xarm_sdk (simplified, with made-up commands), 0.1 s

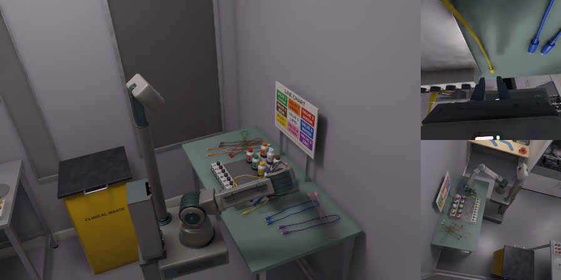R 395 191 63, -71 -8 -70, 12 -99 0, 26. Base. Camera -50 -1080 1295, 16 83 -53, 97 -24 -9
arm.set_servo_cartesian([394.9, 191.0, 63.1, 179.7, 45.3, 6.4])
arm.set_gripper_position(197)
base.move(0.0, 0.0, 0.0)

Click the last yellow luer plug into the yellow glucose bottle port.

arm.set_servo_cartesian([386.1, 189.5, 55.5, 179.7, 45.3, 8.2])
